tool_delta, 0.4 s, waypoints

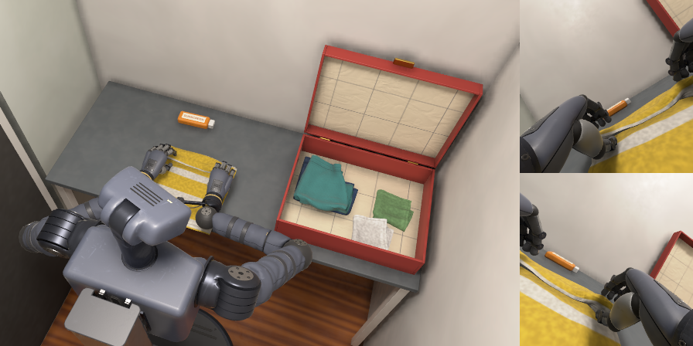R -46 1444 939, 10 71 69, 22 -70 68, 27, tips 15 26 125, 21 68 125, 4 68 125, -13 68 121, -27 70 109. L -217 1446 994, 33 72 61, -22 69 -69, 27, tips 15 -26 124, 21 -67 125, 4 -68 125, -12 -68 121, -27 -70 109. Base. Camera 1484, 6 83 55, 100 -7 0

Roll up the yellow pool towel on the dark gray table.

R500500497500500500499t500499500i500501500m500501500r500502500l500502500 L501501497500500500501t500501500i500499500m500499500r500499500l500498500 B500500500
